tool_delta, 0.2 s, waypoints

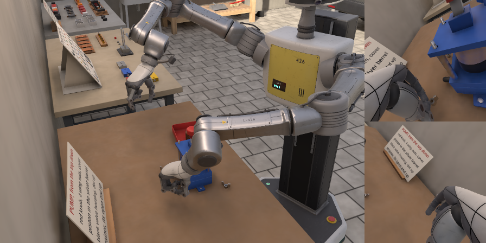R -180 614 1190, 0 100 0, -75 0 -66, 41, tips 13 11 130, 16 90 132, 7 47 80, -11 44 71. L -50 744 834, 0 100 -1, 87 0 -49, 0, tips 19 -45 122, 20 -59 123, 7 -47 77, -11 -43 69. Camera 785, -2 51 86, 100 5 0

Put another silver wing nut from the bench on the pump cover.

R500500500500500500499t500501500i501499500m500500500r500500500 L500500450500500500500t502483492i502515491m500500497r500500497
